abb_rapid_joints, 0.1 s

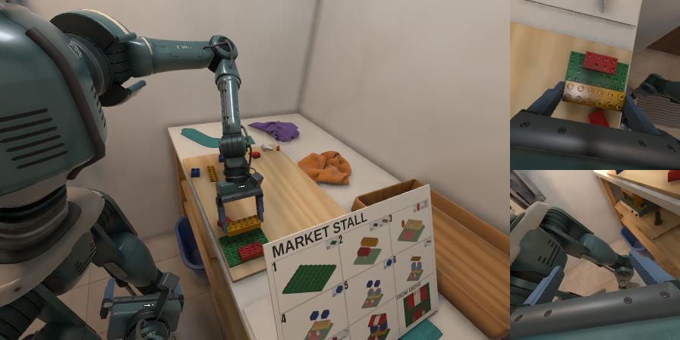R joints 3 37 -43 109 -86 75 -66, 191 -40 851, -48 77 -42, 87 36 -35, 110. L joints 92 51 -130 120 57 -33 -157, 381 149 872, 21 -38 -90, -87 -49 0, 94. Torso joints 463. Base. Camera 413 -305 1361, -2 82 -57, 99 8 8
T_ROB_R: MoveAbsJ [3.1,37.5,-43.4,109.3,-85.7,75.4,-66.5], vmax, fine, tool0;
T_ROB_R: g_MoveTo 110.0;
T_ROB_L: MoveAbsJ [91.5,51.3,-129.9,120.5,57.4,-32.6,-157.3], vmax, fine, tool0;
T_ROB_L: g_MoveTo 94.4;
Set_torso [462.5];
Set_base [0.0,0.0,0.0];

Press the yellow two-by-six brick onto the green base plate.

T_ROB_L: MoveAbsJ [91.5,51.5,-129.8,120.5,57.2,-32.6,-157.1], vmax, fine, tool0;
T_ROB_L: g_MoveTo 84.6;
Set_base [0.1,-0.1,0.0];
